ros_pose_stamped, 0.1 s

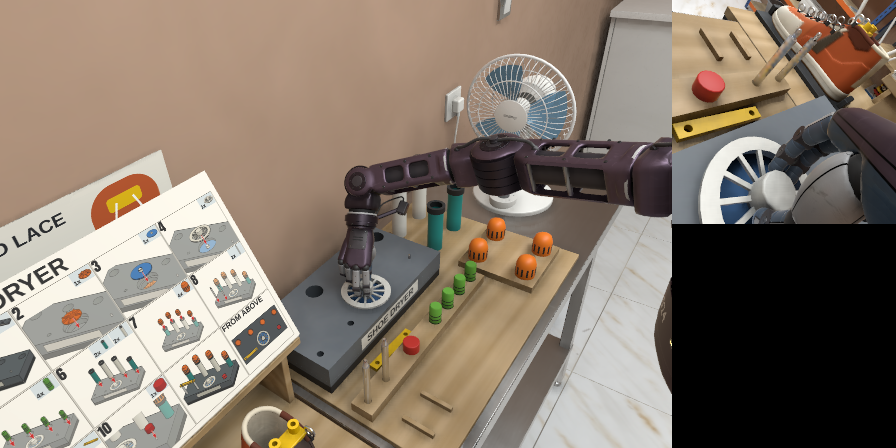R 563 -232 98, -2 2 -100, -6 100 2, 26, tips 13 20 104, 20 58 105, 5 59 105, -8 33 55, -18 33 49. Base. Camera 322 514 794, 30 -77 -57, -95 -31 -8
pose: {position: {x: 0.5632, y: -0.2317, z: 0.0977}, orientation: {x: 0.032, y: -0.999, z: -0.009, w: 0.010}}
gripper: {position: 0.0259}
thumb: {thumb_x: 0.0130, thumb_y: 0.0201, thumb_z: 0.1040}
index: {index_x: 0.0201, index_y: 0.0582, index_z: 0.1050}
middle: {middle_x: 0.0049, middle_y: 0.0589, middle_z: 0.1047}
ring: {ring_x: -0.0084, ring_y: 0.0332, ring_z: 0.0547}
little: {little_x: -0.0179, little_y: 0.0330, little_z: 0.0492}
base: {forward: 0.0000, left: 0.0000, turn_left: 0.000}

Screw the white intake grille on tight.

pose: {position: {x: 0.5633, y: -0.2317, z: 0.0977}, orientation: {x: 0.031, y: -0.999, z: -0.008, w: 0.010}}
gripper: {position: 0.0081}
thumb: {thumb_x: 0.0150, thumb_y: 0.0421, thumb_z: 0.0970}
index: {index_x: 0.0191, index_y: 0.0492, index_z: 0.1030}
middle: {middle_x: 0.0049, middle_y: 0.0489, middle_z: 0.1017}
ring: {ring_x: -0.0084, ring_y: 0.0332, ring_z: 0.0517}
little: {little_x: -0.0177, little_y: 0.0333, little_z: 0.0472}
base: {forward: -0.0001, left: 0.0000, turn_left: 0.000}
